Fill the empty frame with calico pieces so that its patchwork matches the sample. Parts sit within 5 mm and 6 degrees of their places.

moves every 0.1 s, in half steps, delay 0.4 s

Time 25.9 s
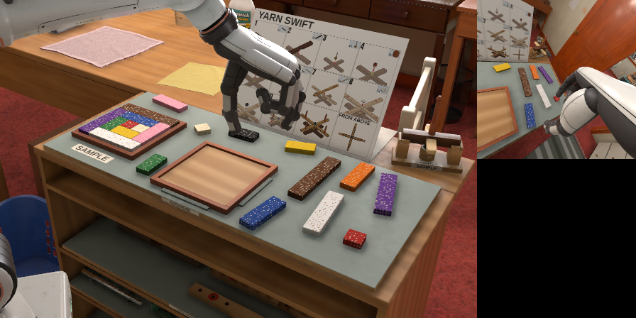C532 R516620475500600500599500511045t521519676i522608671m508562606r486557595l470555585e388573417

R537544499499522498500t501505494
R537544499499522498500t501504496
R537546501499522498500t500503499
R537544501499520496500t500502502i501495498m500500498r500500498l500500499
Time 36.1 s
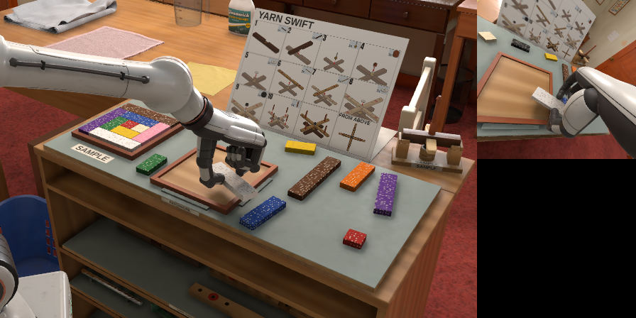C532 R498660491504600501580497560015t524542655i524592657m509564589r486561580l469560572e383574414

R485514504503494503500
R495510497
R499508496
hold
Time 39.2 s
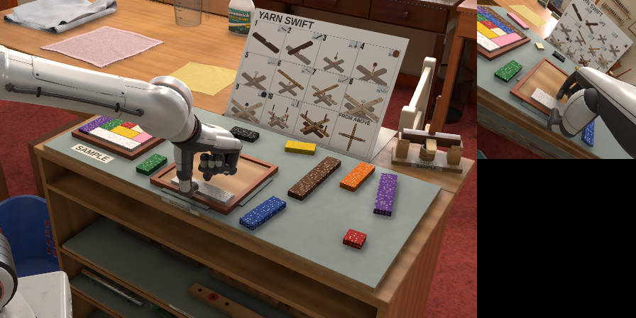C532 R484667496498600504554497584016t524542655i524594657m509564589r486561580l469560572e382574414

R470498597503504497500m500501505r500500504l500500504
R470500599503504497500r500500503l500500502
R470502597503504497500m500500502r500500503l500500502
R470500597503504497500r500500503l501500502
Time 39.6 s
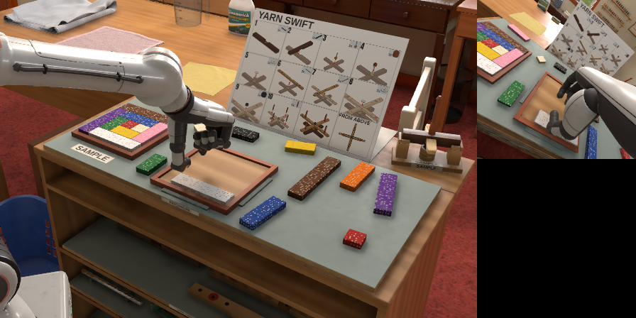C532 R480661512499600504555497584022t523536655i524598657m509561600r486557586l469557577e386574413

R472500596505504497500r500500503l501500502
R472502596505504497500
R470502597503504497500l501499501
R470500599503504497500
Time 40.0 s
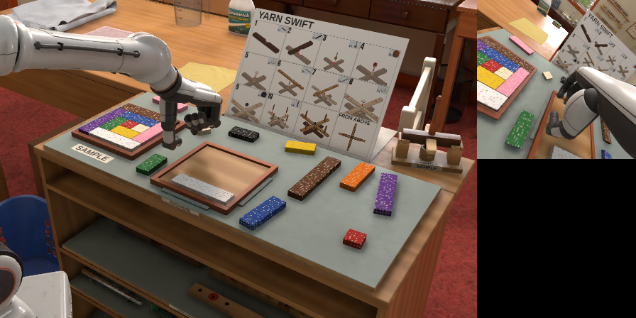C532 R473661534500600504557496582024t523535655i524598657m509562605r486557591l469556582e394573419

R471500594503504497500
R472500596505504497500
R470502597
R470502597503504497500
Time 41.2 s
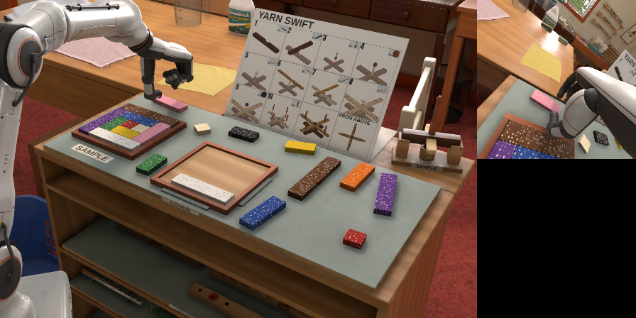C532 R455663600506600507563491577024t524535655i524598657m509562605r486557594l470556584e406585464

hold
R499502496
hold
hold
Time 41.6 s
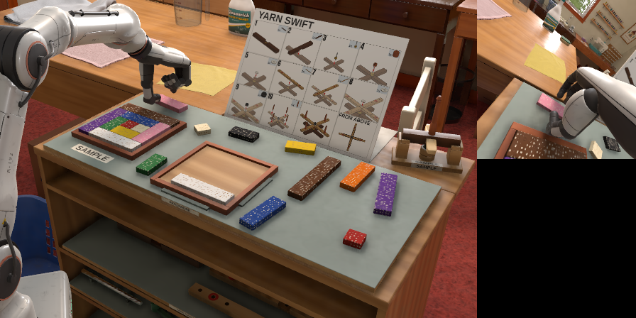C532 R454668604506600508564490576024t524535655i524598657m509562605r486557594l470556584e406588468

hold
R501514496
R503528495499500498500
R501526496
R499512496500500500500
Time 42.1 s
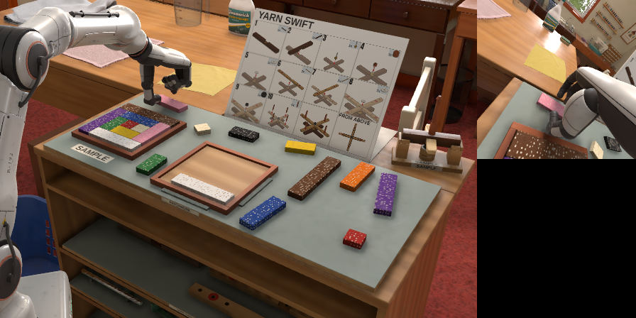C532 R454669604506600508564490576024t524535655i524598657m509562605r486557594l470556584e407588468

R497508495495500505500
R494506493490500509500
R494502493493500506500
Rt500499500
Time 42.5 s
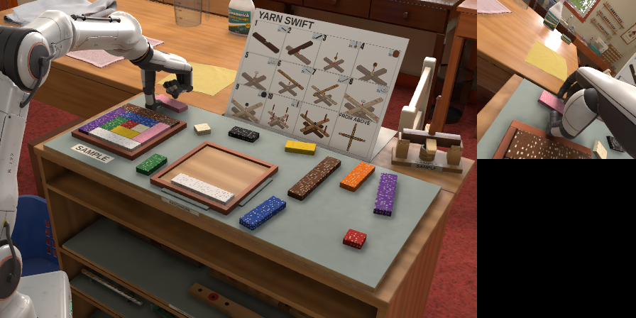C532 R455672604507599508564490577024t523535655i524598657m509562605r486557594l470556584e407588468

R497500495500500500500i500500499
hold
hold
Rt500503500i500497500
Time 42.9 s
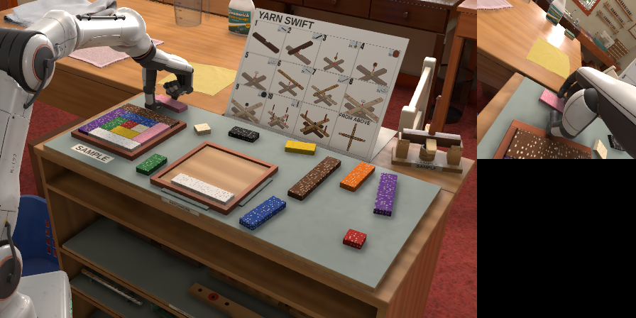C532 R454673603502600502564497577023t524535655i524598657m509562605r486557594l470556584e408590470

Rt501509500i501492501
Rt500505500i500495501
Rt500501499i500499499m500500499r500500499l500500499
Rt500499498i500501498m500500496r500500496l500501497
Rt500502499i500498499m500499495l500500496
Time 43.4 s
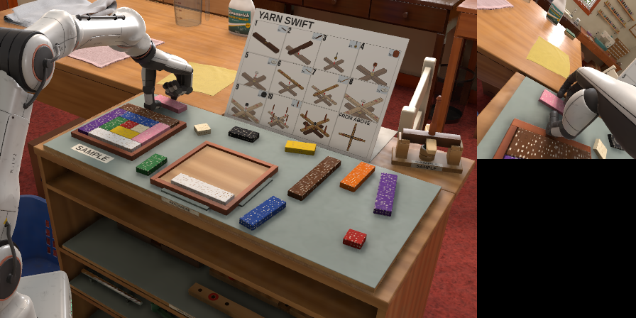C532 R454673603502600502564497577023t524536655i524598656m509562605r486557594l470556584e408590470

Rt501504499i501497499m500500495r500500496l501500496
Rt500501501i500499501m500500504r500500503l500499503
hold
Rt500503499i500497499m500500502r500500501l500500502
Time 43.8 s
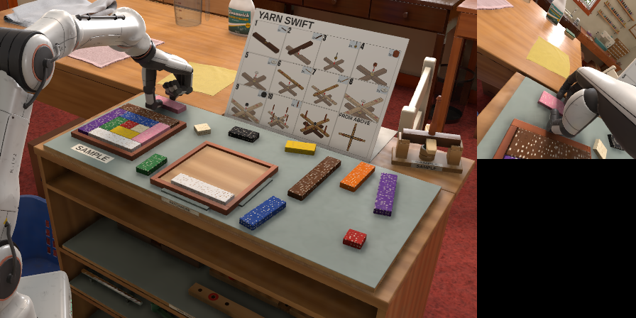C532 R454673603502600502564497577017t524540654i524594656m509562604r486557593l470556583e408590470

Rt500502499m500500496r500501496l501501497
Rt500503499r500500496
Ri501496499m500500495r500500496l501501496
Rt501504499m500500496r500500496l500501497
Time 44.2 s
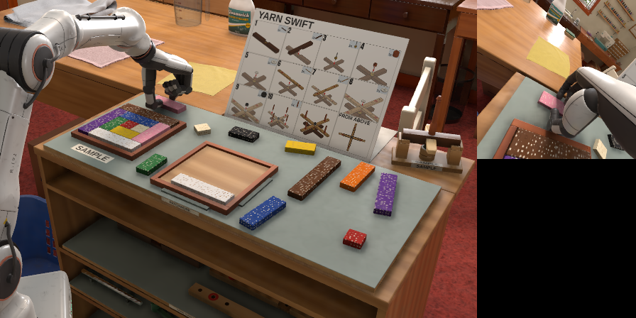C532 R454673603502600502564497577014t524542654i524593656m509561604r486557593l470555583e408590470

Rt501505499i501495499m500500496r500501496l500501497
R499498496t501506498i501494498m500500496r500501496l500501497
R497484497t501507498m500500496r499501497l500501497
R500468492500498500500i501493497m500500496r499501497l500501497
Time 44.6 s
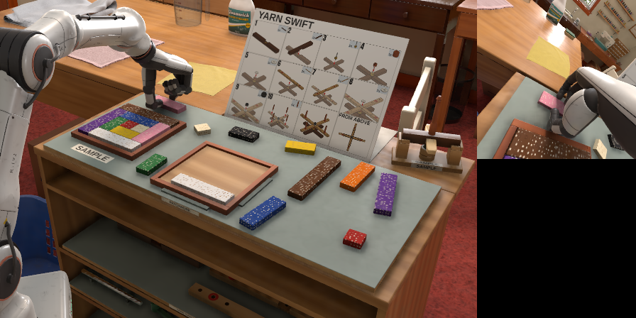C532 R454673603502600502564497577014t524542654i524593656m509562600r486557589l470556580e408590470

R511452470500488500500m500501496r499501497l500501497
R526446443500478500500
R537458420502468499500t500508497m500502498r500502498l500501498
R543478410501464502500
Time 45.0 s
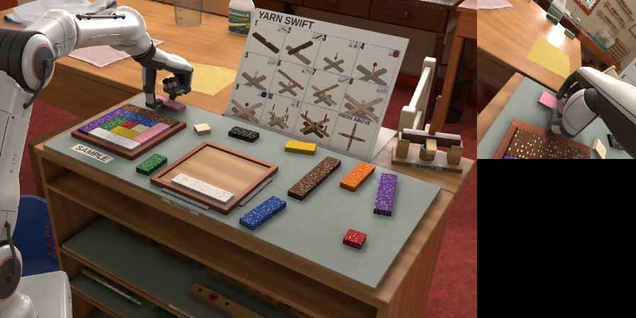C532 R454672603502600502564497577014t525542654i525592656m509562595r486558584l470558576e408590470

R543492410499462502500
R539498419501462502500m500500499r500501499
R537500422501460502500
R537500422499460502500
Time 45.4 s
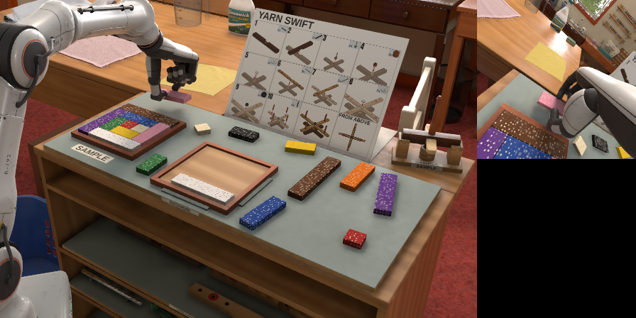C532 R459662593502600503552496586015t525542655i525592656m509563591r486559581l469559573e409583459

R536500424499460502500
R536500424501458502500
R539500419499456502500
R542502415499452502500
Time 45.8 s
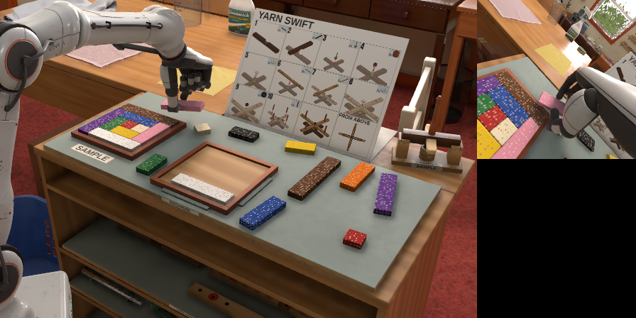C532 R468661575502600503525496597015t524542655i525592656m509564589r486561580l469560572e411579448

R546502407499446502500
R548500400499444502500
R552500398497446503500
R553502395497446503500
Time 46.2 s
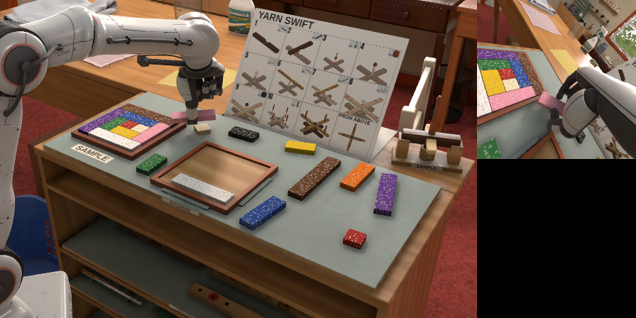C532 R477661558501600504493496600015t524542655i525592656m509564589r486561580l469560572e415578443

R551504396496448501500
R551504396494452502500
R548504400495460503500
R549508402495464503500
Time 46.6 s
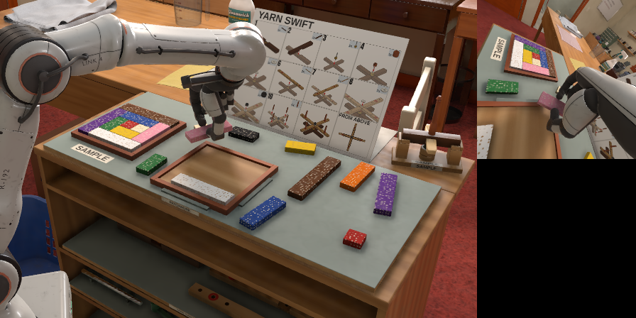C532 R487660538500600505454496589015t524542655i525592656m509564589r486561580l469560572e424581443

R537514422494474502500
R524522448494484502500
R509522473
R501516489
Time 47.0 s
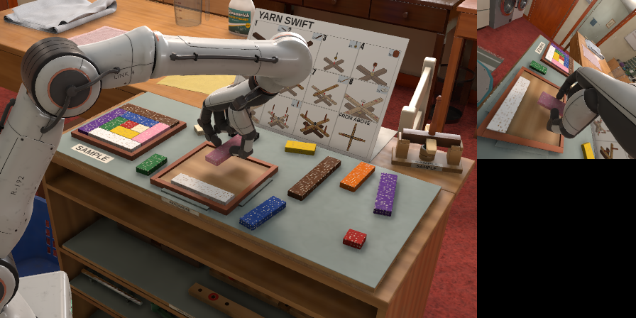C532 R499661516499600505425496566015t524542655i525592656m509564589r486561580l469560572e436586442

R499508496
R497504497
R497504497498500501500
R497502497
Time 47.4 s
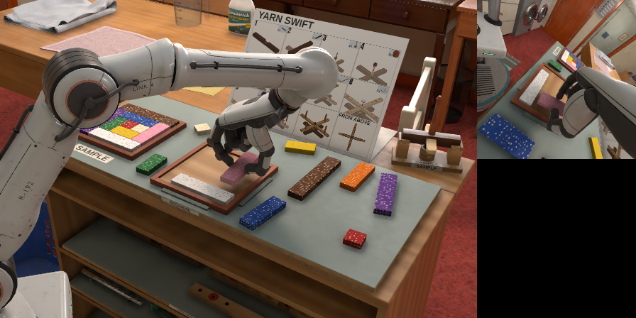C532 R505664504498600503417496555015t524542655i525592656m509564589r486561580l469560572e441589442

hold
hold
R502504493494504502500
R504510493491508504500
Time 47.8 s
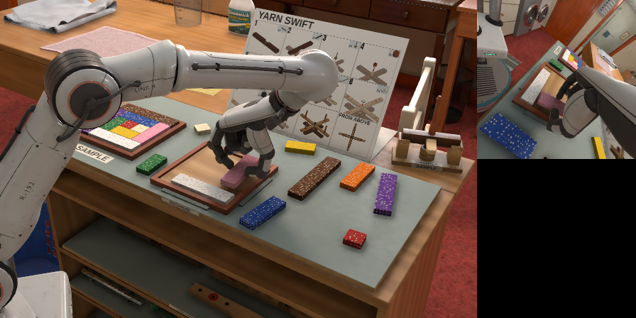C532 R505665504497600502417497555015t524542655i525592656m509564589r486561580l469560572e442590442

R501518496493506504500
R499522496
R497520497
R498516494
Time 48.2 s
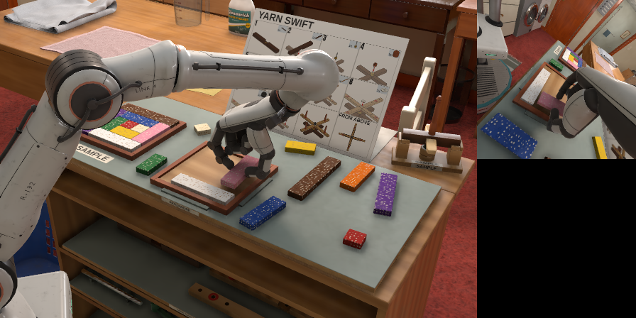C532 R505665504497600500417498556015t524542655i525592656m509564589r486561580l469560572e443590442

R499510490
R500506485
hold
hold
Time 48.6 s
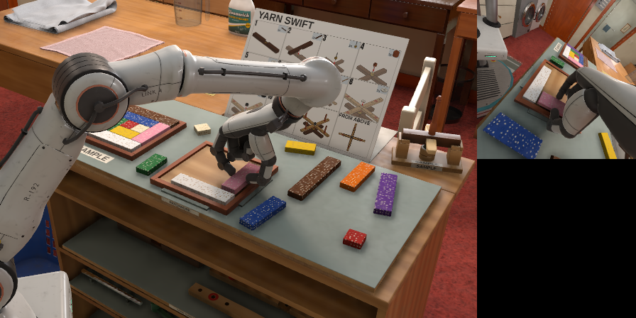C532 R505670503495600496419498559015t524542655i525592656m509564589r486561580l469560572e444592443

R498502494
hold
hold
R499500496t501505498i501494498
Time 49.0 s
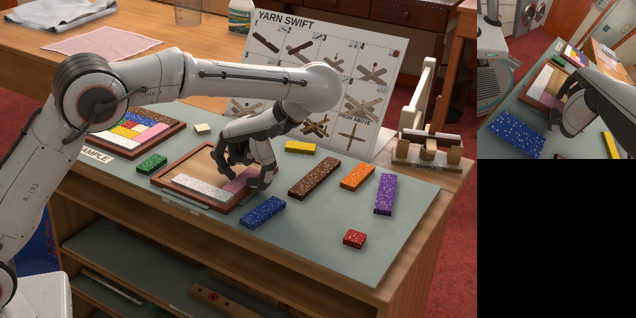C532 R505671502495600497419498559015t524543654i524593657m509564589r486561580l469560572e444592443

R499498498t500502499i500498499
R499486498t500499500i500501500
R502472501500504500500t500498500
R518460520502518499500t500497500i500502500
R536460544502534499500t499493500i499506500m500499505r500498503l500499502
R552472563502550499500t498490503i498509503m500499508r500499505l501497507
R559486574503562497500t499491503m500499508r500496507l501498505
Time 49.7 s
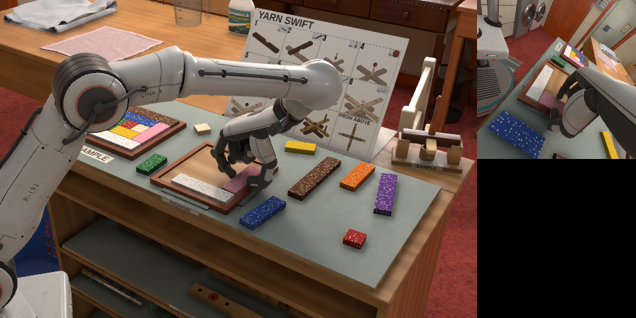C532 R506669502495600496419498559015t524542654i524593656m509564589r486561580l469560572e444592443

R559496574505566495500i499503502m500500509r500498508l501498507
R559500574504570493500m500500508r500499507l501499506
R561502575504572491500m500500506r500500506l501499506
R561502575506568490500m500500503l500500503
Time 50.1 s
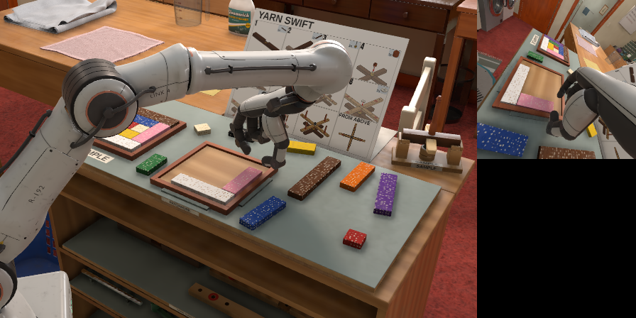C532 R515662513493600498440498580027t523534656i523601658m509562595r486559584l469557577e447594444

R559508575506562490500l500500501
R555518568504552491500
R538528550504536491500
R521532525504520493500
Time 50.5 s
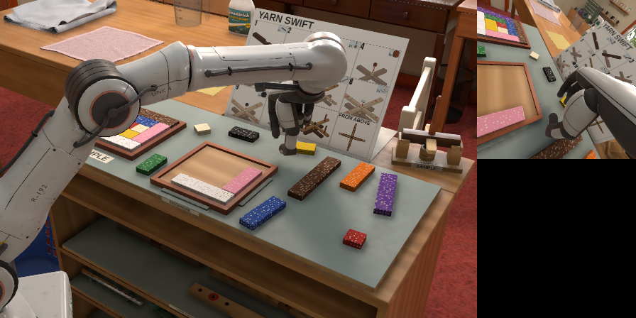C532 R529662531495600500489500599031t523530657i523602659m509562604r486557593l470556584e447595447

R506524509
R500516500
hold
R497504497
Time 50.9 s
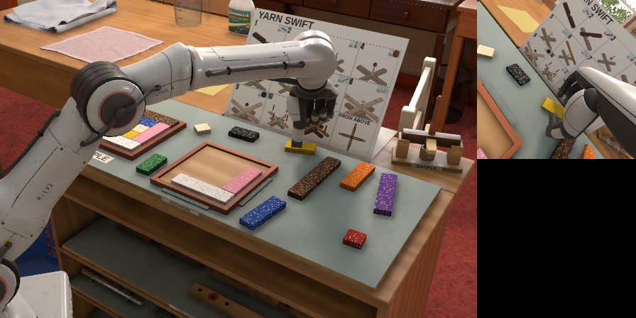C532 R540666544499600501522499598031t523530657i523602659m509562605r486557593l469556584e448598452

R497502497
hold
hold
R499514496500502500500t501506497i501495497
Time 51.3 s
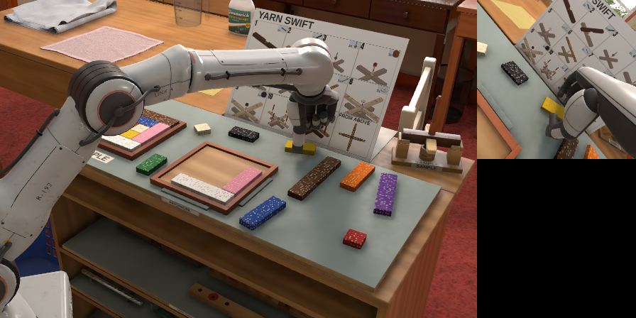C532 R541669545500600503523497597031t523530657i523602659m509562605r486557593l469556584e448598452

R498528494499504498500t502511497i502490497
R498526494t502511498i502490498
R497510497i501490499
R497504497t500505500i500495500
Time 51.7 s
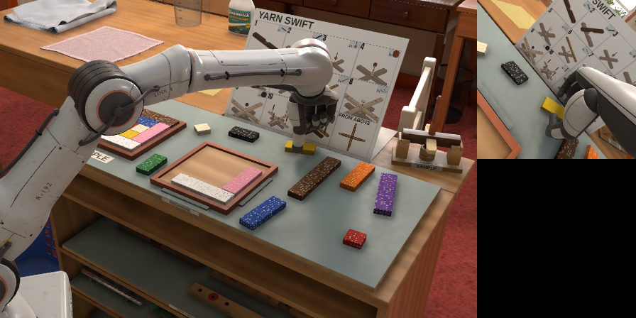C532 R541669545501600503524497597031t523531657i523602659m509562605r486557593l469556584e447598452

Rt499497499i500499499
Rt500500498i501497498m500500498r500500498l501500499
Rt500501498i501496498m500500495r500500496l501501496
Rt500501499i500498499r500500496
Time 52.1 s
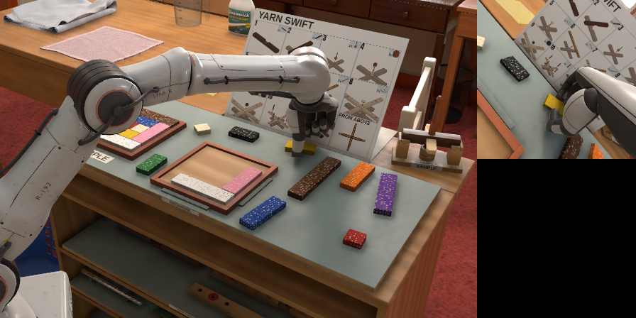C532 R541673544501600503525497597015t524541655i524592657m509562605r486557593l469556584e447598452

Rt500503500i500496500m500500495r500500496l500500496
Rr500501497l500500497
Rm500500497
R497500497t501504499i501496499r499502498
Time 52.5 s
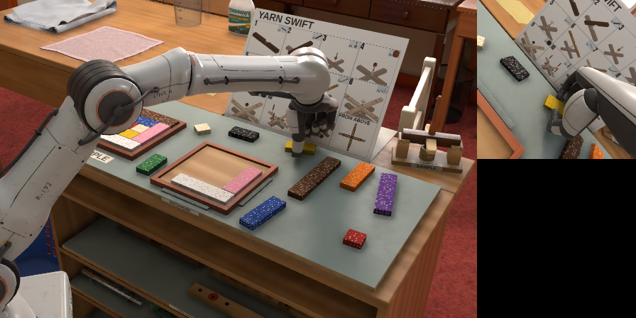C532 R541673544501600502525497597016t524540654i525591656m509562601r486557590l470556582e447598452

R497490497t501505498i501495498m500500498r499501498l501501498
R494474493t501506498i501494498m500500497r499501497
R479456483500502500500t501507498i501493498m500501497r500501497l500501498
R461446469500506500500
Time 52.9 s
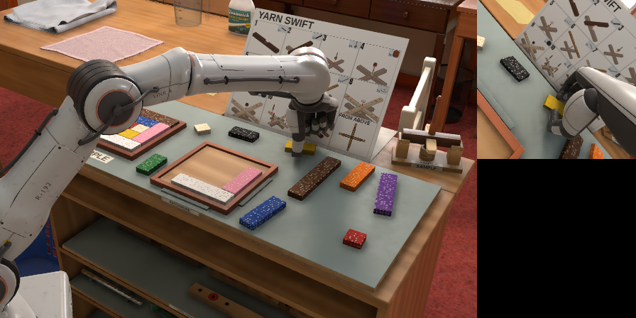C532 R541673545502600503525497597015t524540654i525590657m509562597r486558587l469557578e447598452

R440456454500510500500t501509498i501492497m500501497r500501497l500501498
R425476441500514500500
R419490436500516500500t501509497m500500497r500501497l500501497
R419496436501516502500
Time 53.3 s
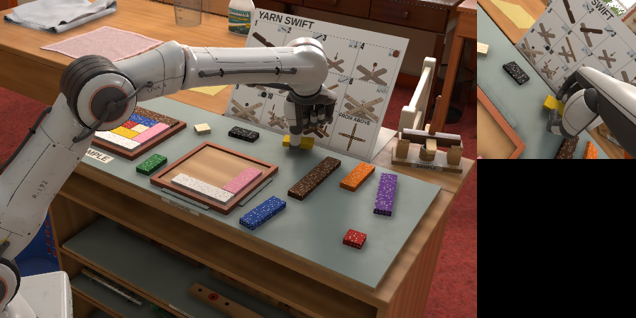C532 R538666542501600502526497596016t524540655i525590657m509563594r486559584l469558576e445595451

R417500435499516502500
R417502435499516502500
R417502437497516503500i501491496m500501499r499501499
R417502437497516503500
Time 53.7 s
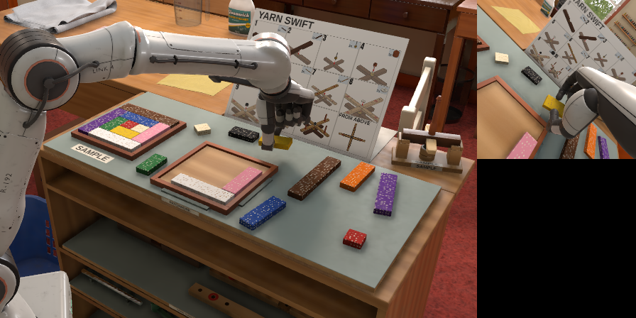C532 R522661530502600503537496593016t525540655i524590657m509563591r486560581l469559573e427581440

R420502438498512501500
R427506443498510501500
R443512455497508503500
R461516469
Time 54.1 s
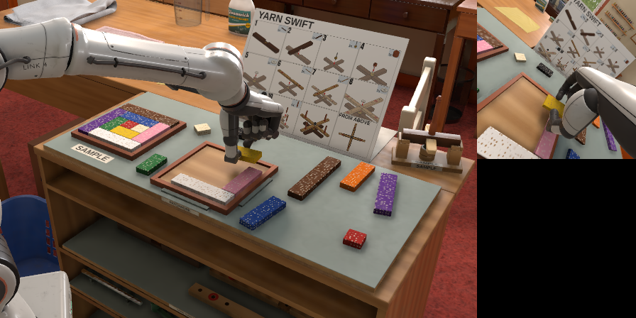C532 R504661516502600503549496587016t525540655i524590657m509564590r486561580l469559573e407574427

R481514484
R496510493
hold
R499504498
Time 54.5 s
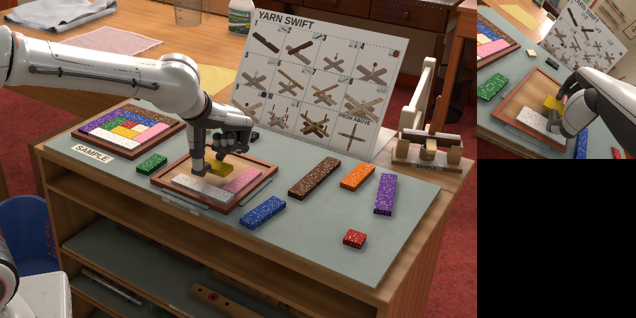C532 R490663506503600503556496583016t525540655i524590657m509564589r485561580l468559572e389573417

hold
hold
hold
R499512498498500507500
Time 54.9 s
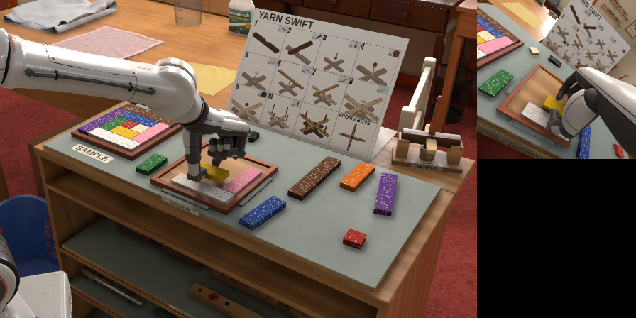C532 R489665505502600502555497583016t525540655i524590657m509564589r485561580l468559572e388573416

R502522499495500512500
R504522499492500510500
R501516496491500506500
R502510491493500504500
R501506487
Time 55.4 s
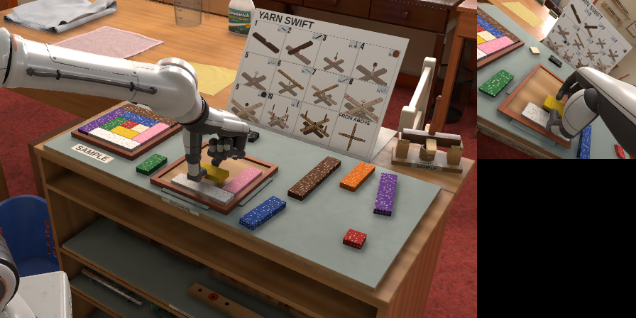C532 R489666505500600501555499583016t525540655i524590657m509564589r485561580l468559572e389573417

R501502489
hold
R498502494
hold
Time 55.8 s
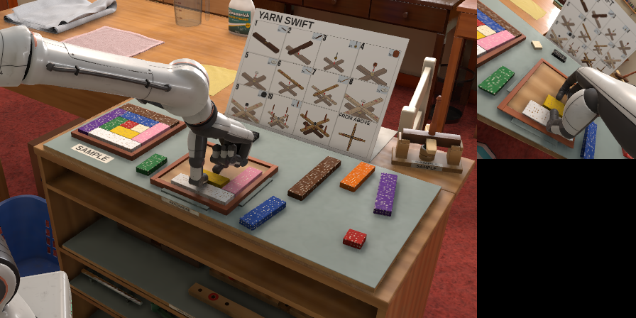C532 R489669504494600495555507583016t525540655i524590657m509564589r485561580l468559572e394573420

hold
hold
hold
Rt499509497i502490496
hold
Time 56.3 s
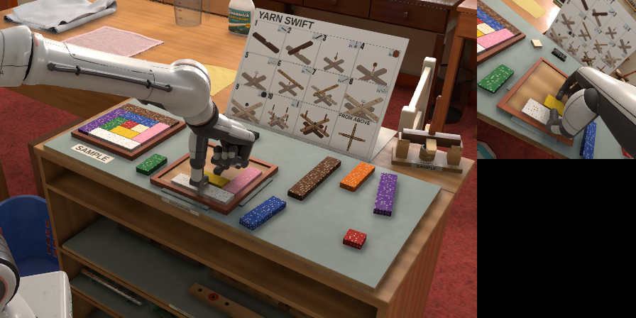C532 R490670504494600495555508583016t525540655i524590657m509564589r485561580l468559572e394573420

hold
R499502496t499505498i501494497
R498500499t500501499i500498499
R498486499t500499500i499501500
R497470503500498500500t500498500
R492460533502486499500t500497500i500503500
R485464570501472498500t499494500i499507500m500499505r500498503l500499502
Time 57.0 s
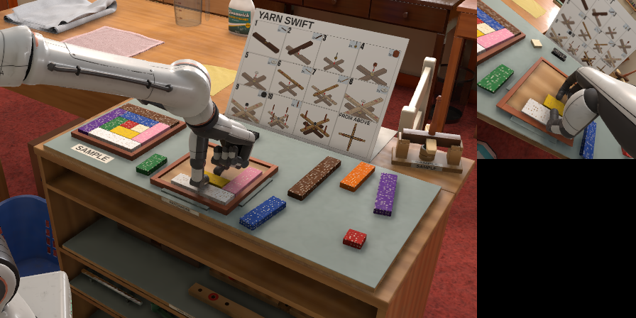C532 R490670504494600495555508583016t525541655i525590657m509564589r485561580l468559572e394573420

R481478594503462497500t498490504i499511501m500498510r500499505l500499505
R480490605506454498500t498493503m500497511r501496507l501498505
R480498606508448498500t499496501i499505501m500499509r500498508l502498508
R481500608508446498500m500500506r500500505
